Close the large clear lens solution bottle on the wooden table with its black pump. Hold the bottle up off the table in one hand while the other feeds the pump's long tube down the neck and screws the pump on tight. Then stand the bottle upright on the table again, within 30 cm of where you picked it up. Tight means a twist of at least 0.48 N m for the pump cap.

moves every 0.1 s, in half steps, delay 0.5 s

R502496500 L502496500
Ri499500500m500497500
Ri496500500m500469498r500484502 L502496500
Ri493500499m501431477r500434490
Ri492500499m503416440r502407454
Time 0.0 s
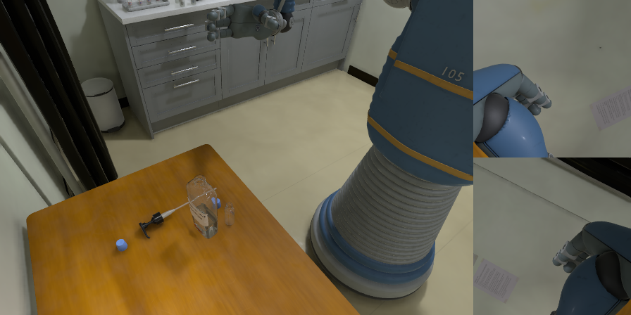C544 R506568468493484402400495508154t526483696i537667699m507668700r478668694e553484545 L567580263422483560560503580153t526517696i537333699m507332700r478331694e681507283

Ri494501499m503442434r504424417
Rm502477455r503468429
Ri499500500
Rm501499490r500501490
R504498501t500501500i500499500 Lt500499500i500501500m500501500r500501500
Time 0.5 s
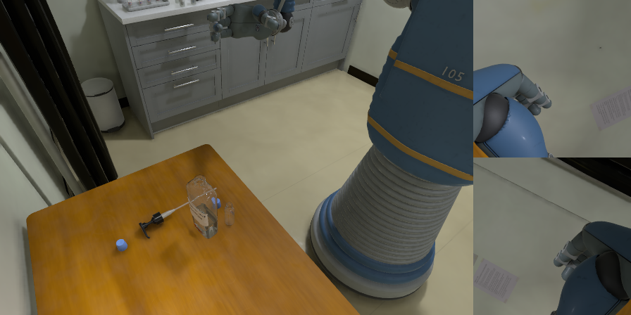C544 R506568468493484402400495508130t526483696i531666698m508610685r478618690e553484544 L567580263422483560560503580153t526517696i537333699m507332700r478331694e681507283

R502500498502502500500t500509502i500491503 L499500506t500491502i500509501m500509500r500509500
R499506492504502499500t500514502i500486502m500500499 L494502511498500500500t500488501i500513501m500512500r500512500
R493514479509506495500t500513501i500483501 L481510524496502497500t500485501i500513500m500512500r500512500
R485528464513512492500i500489499 L464520540495502493500t500488500i500512500m500512500r500512500
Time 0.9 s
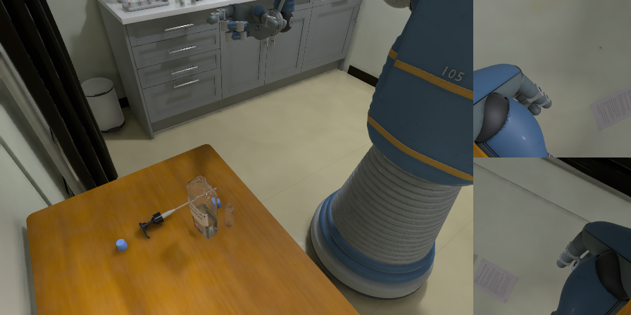C544 R506568468493484402400495508111t526482696i527668697m510570626r481565608e553484544 L567579263422483560560503580153t526517696i537333699m507332700r478331694e681507283

R475542446522518487500i499489500 L446532559493504491500t500488500i500512500m500512500r500512500
R467558429529524482500t500500498i499486500 L429544577491506489500t500488500i500513500m500512500r500512500
R461566416535528478500t500504498i500486500 L417552590490506487500t500488500i500512500m500512500r500512500
R456572405539530477500t500510500i500488500 L408554599488506484500t500496500i500505500m500510500r500505500
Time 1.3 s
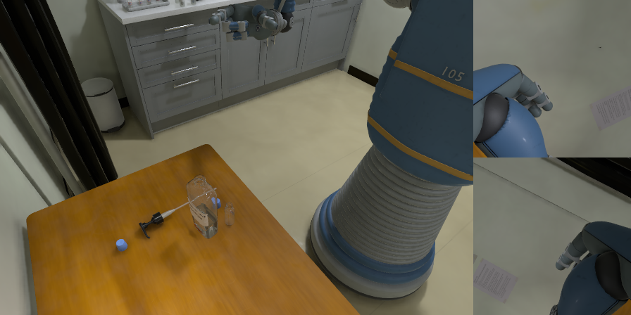C544 R506569467492485401400496509094t527492698i527654700m511570620r481565606e553484544 L567580264422483560560504580136t527506698i537345700m507343700r478342694e680507283

R457576401542530475500t500512500i500488500e486468361 L406558602486506482500t500497500i500503500m500505500r500505500
R455578401542530475500t500512500i500495500e491466339 L403558606486506482500t500497500m500503500r500504500
R457578399542532475500t500511500i500496500 L403558606486508482500t500502500i500501500m499500500
R455578397542532475500t500511500i500498500 L403558606486508484500t500496500i500504500m500503500
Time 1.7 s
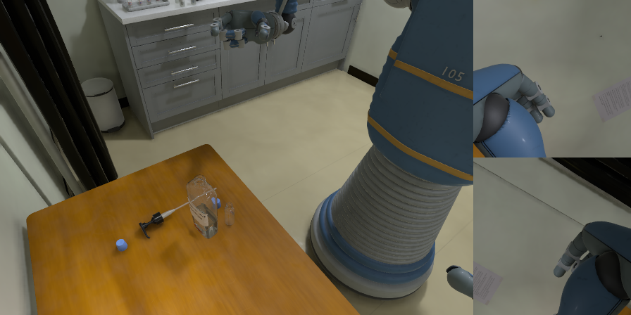C544 R501576459483496402402501517079t527498698i526637700m511570620r481565606e551482536 L558586272422489562562504578104t527490698i537362700m507358700r478358694e672508286

R455578395544532476500t500511500 L403558604486508484500t499500500i500501500m500501500
R455578395544532474500t500501500i500497500m500500499e539478281 L403556606486506484500t500494500i500502500m500501500
R456578393542532473500t500507499i501489499m500500496r500500497e555486271 L403558606486506482500t500499500i500498500m500499500
R456578393542532473500t499500500i500499500m499500500r501500500e570498265 L403556606486506482500
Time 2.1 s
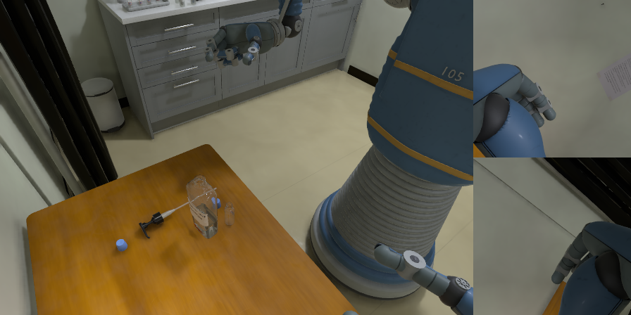C544 R492589445468518407406507533059t527513698i526625700m511570620r481565606e549478516 L543595288424500565565503576093t527485698i537366700m507366700r478365694e659509293

R455574395540530475500t500510499i500494499m500500499r500500498e581514269 L406556602486506482500
R457570399539528477500t500501500i499506500m500500502r500500502e591530274 L410552597488504484500t500501500
R460564404535526478500e595546285 L417546590488504486500
R467556413531524482500e595558303 L429542581490504487500
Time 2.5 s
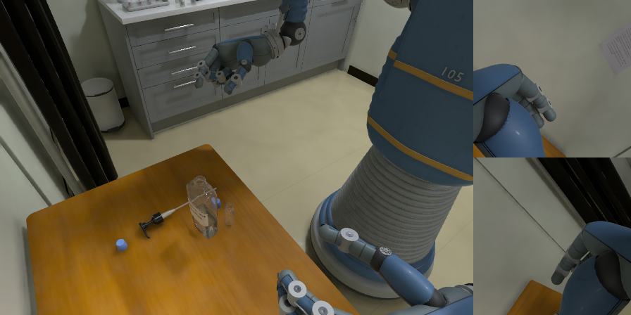C544 R483604430457541420414510551048t527522698i527622700m511570619r481565606e553474486 L528605304428510568569503572088t527483698i537368700m507367700r478366694e645512301

R470548419526522485500e583568331 L436536572489502489500
R474542426524520487500e558572368 L441532565489502490500
R471540430524518489500e522572412 L443530561491502491500
R471542432524516487500e478572457 L446530559491502491500
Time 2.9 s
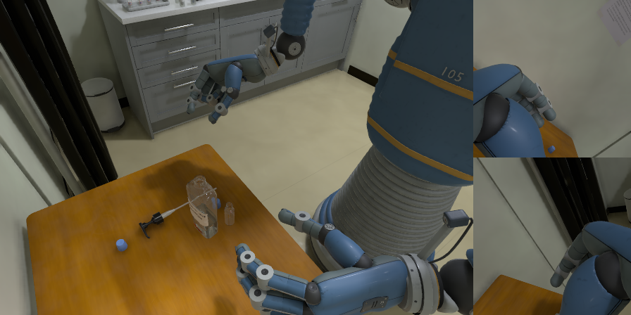C544 R475617417453562437425508565041t527528698i527620699m511570619r481565606e564476454 L514615319432520570572502570090t527483698i537367700m507366700r478366694e634515312

R474538440520514488500e451566489 L453524552493502491500
R481532457515512490500e440558510 L462518541
R489520476e450542513 L476508525495500495500
hold
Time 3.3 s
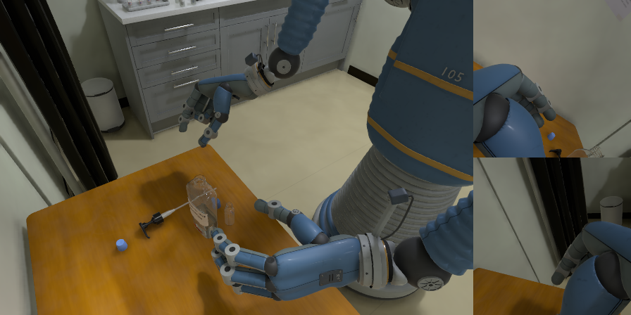C544 R470626406452574453434505575044t526527698i526623699m511570619r481565607e575484433 L504622330435528571574501568090t527483698i537367700m507366700r478366694e626518320

hold
hold
hold
hold
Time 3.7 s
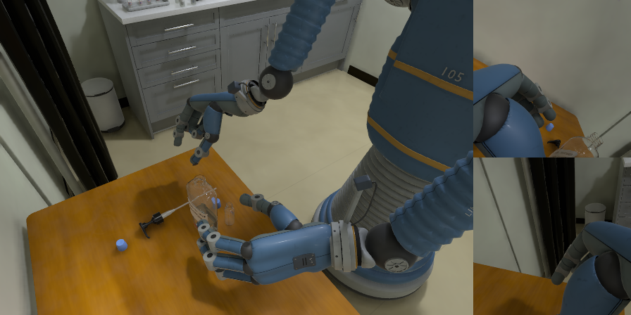C544 R466633397453581465440500580044t526527698i526623699m511570619r481565607e569492432 L496627338437533571575500566090t527483698i537367700m507366700r478366694e622520326

hold
hold
R504494503 L504494503
R506492503 L506494503
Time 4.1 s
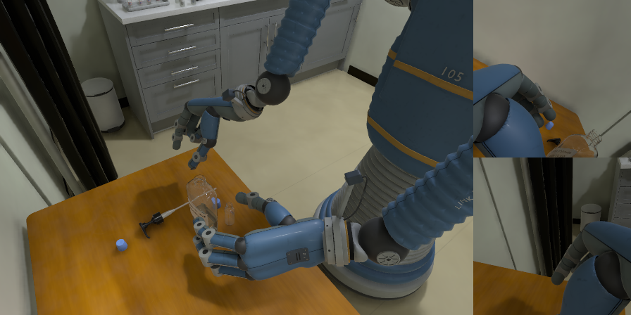C544 R465634396454582466441500581044t526527698i526623699m511570619r481565607e568492433 L495627339437534570575500567090t527483698i537367700m507366700r478366694e621519326

hold
L504494503
hold
hold
L502496502t500499500i500501500m500501500r500501500
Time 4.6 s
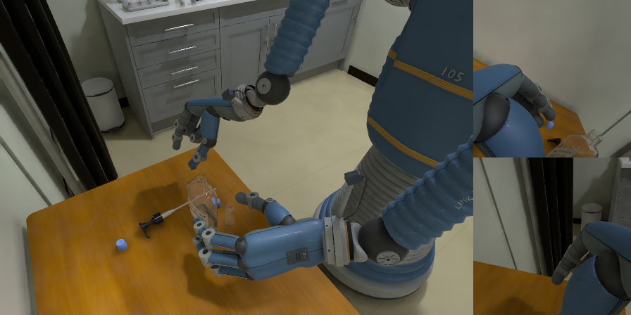C544 R465633397454582466440500580044t526527698i526623699m511570619r481565607e568492433 L495627339437534570574500567090t527483698i537367700m507366700r478366694e622519327

L497498508t500491500i500509500m500509500r500509500
L490502513t500488500i500512500m500512500r500512500
L478508525t500489500i500512500m500512500r500512500
L467514538t500499500i500501500m500501500r500506500
L457520549500498502500t500492499i500505500m500502500r500504500
L450522554t500497500i500503500m500503500e466556540
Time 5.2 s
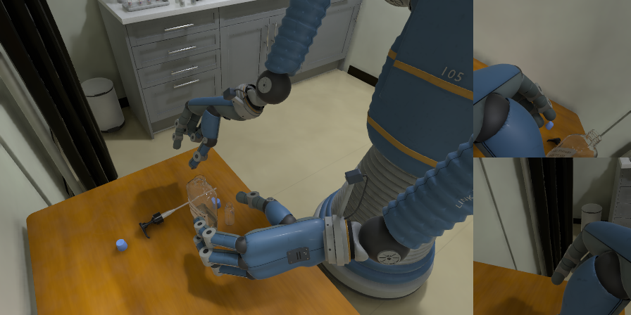C544 R466633397454582466440500580044t526527698i526623699m511570619r481565607e568492433 L496627339437534570574500567089t527483698i537368700m507367700r478366694e622519327

L452524554t500501500i500501500m500501500e466558542
L457522551t500493499i500505499m500504499
L469514538t499500500i500501500m500501500
L480508528t500494500i500503500m500502500
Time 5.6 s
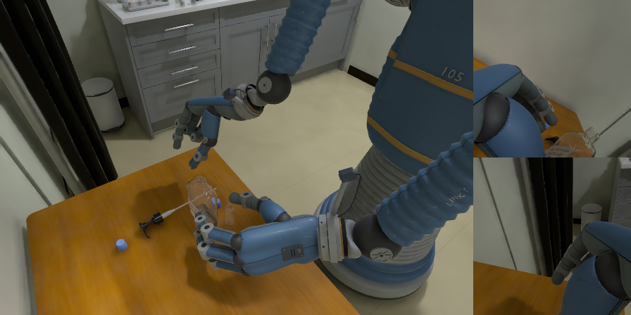C544 R466633397454582466441500580044t526527698i526623699m511570619r481565607e568492433 L492629343438534570575500566068t527472698i537378700m507378700r478380694e619522329

L490502515t500503500i500498500
Lt500502500
Li500498500
hold
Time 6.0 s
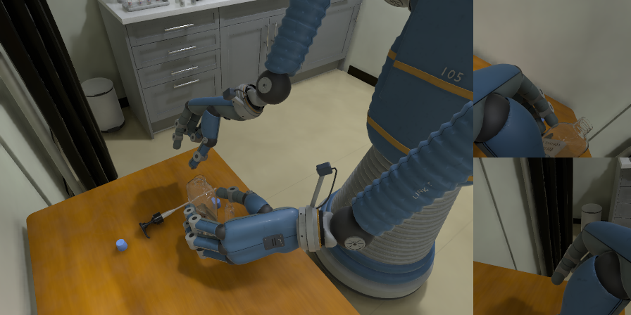C544 R466633397454582466441500580044t526527698i526623699m511570619r481565607e568492433 L484633351437534570575500566057t527466698i537384699m507382699r478381694e615528335

hold
hold
hold
hold
